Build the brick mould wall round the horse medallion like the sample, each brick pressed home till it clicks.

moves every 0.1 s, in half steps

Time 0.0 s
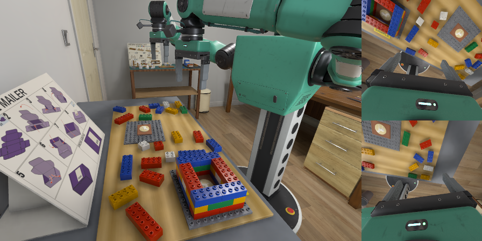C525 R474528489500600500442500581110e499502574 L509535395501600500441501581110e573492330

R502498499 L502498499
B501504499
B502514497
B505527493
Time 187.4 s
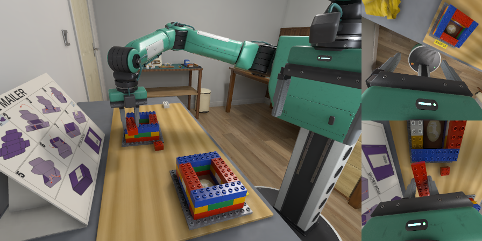C525 R458570393498600505594500535030e496499472 L558535322501600500450501586110e619497256

R468484606502516500500
R469486604502518500500
R471492600504516501500
R476508585504514501500
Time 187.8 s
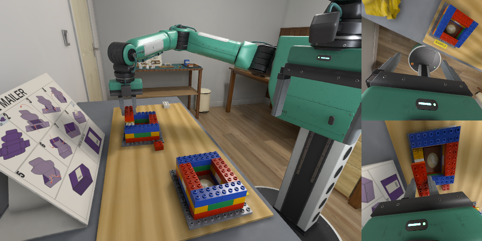C525 R451569415499600506597500524030e500501488 L558535322501600500450501586110e619497256

R484522562502510502500e510510532
R492528531502506502500
R498522510
R502512500
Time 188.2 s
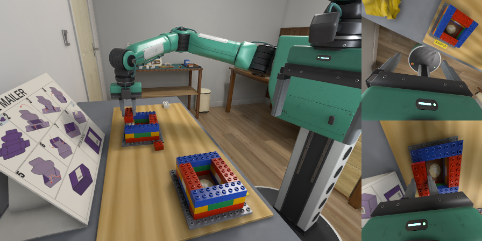C525 R449574421498600507598500520030e501503493 L558535322501600500450501586110e619497256

hold
hold
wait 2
R503498496
R505498495
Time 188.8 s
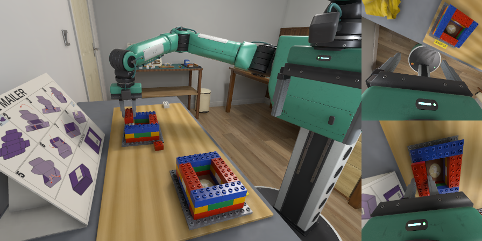C525 R449574421498600507598500520030e501503493 L558535322501600500450501586110e619497256

hold
hold
hold
R500504500
R500512500
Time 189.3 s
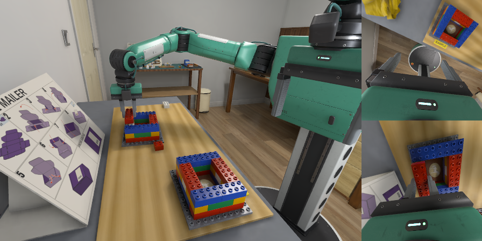C525 R449575420498600507598500520030e501503493 L558535322501600500450501586110e619497256

R502512498
R503508496498500500500
R503510496492500499500
R502516500488500498500
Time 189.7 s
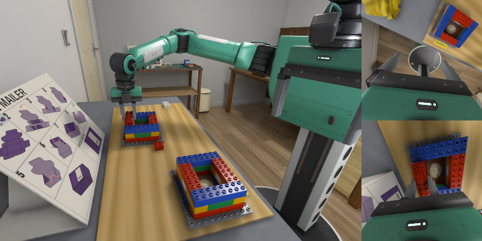C525 R449578420499600505598500520030e501505493 L558535322501600500450501586110e619497256

R502520500
R502518500496500499500
R502510498
hold
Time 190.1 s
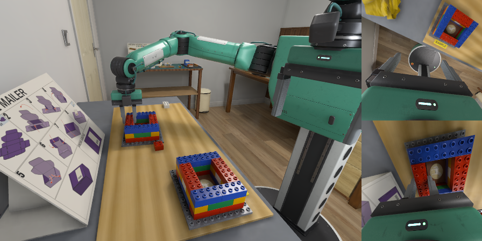C525 R449581420500600501598500520030e501507494 L558535322501600500450501586110e619496256

hold
R502520500
R502536500
R504544501
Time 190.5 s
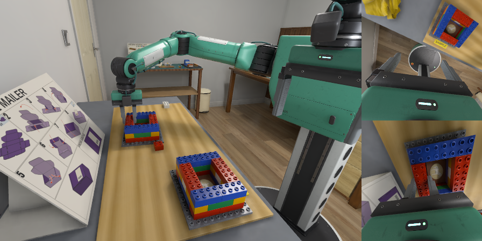C525 R449582420499600501598501520030e501507494 L558535322501600500450501586110e619496256

R502546500
R504546501
R504544501
R504524503
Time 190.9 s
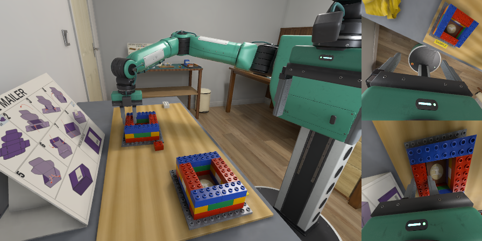C525 R449582420499600501598501520030e501508494 L558535322501600500450501586110e619497256

R504506503e502492500
R504502503e500492498
R504500501
hold
